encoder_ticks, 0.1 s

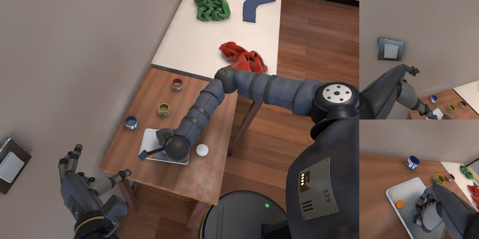R joints 65 29 -86 99 38 -110 127, 527 -167 802, 0 0 -100, 49 -87 0, 1, tips 17 34 107, 19 55 109, 6 44 74, -10 40 66, -22 39 59. L joints 63 34 -35 97 -102 59 -129, 609 58 1144, -4 -83 -55, -97 15 -17, 96, tips 15 12 123, 24 -105 124, 6 -106 125, -10 -40 66, -22 -39 60. Torso joints 649. Base. Camera 431 221 1628, 6 -54 -84, -98 -20 6
2791,2377,1074,3179,2486,799,3491,1,17,34,107,19,55,109,6,44,74,-10,40,66,-22,39,59,2760,2438,1652,3154,887,2721,584,96,15,12,123,24,-105,124,6,-106,125,-10,-40,66,-22,-39,60,649,0,0,2048

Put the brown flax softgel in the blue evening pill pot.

2791,2377,1073,3179,2486,799,3491,0,17,35,106,19,52,107,6,44,73,-10,40,66,-21,39,58,2760,2438,1652,3154,887,2721,584,96,15,12,123,24,-105,124,6,-106,125,-10,-40,67,-21,-39,60,649,0,0,2048
